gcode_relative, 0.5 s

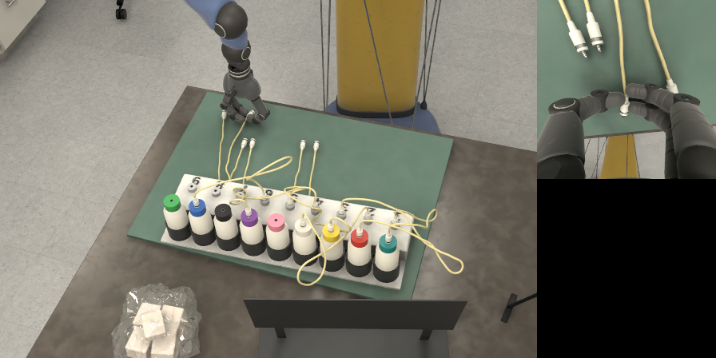R 641 -380 18, 1 1 -100, -43 -90 -1, 1, tips 0 -13 158, 15 7 159, -15 13 160. Base. Camera 2120 -38 1548, -63 -13 -77, -10 99 -8

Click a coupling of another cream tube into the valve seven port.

G91 G1 X10.4 Y-4.8 Z33.1 A0.0 B0.0 C0.0 S0.0
M100 (thumb) 0.0 -2.9 1.9
M100 (index) 0.0 2.9 2.3
M100 (middle) 0.0 2.8 1.7
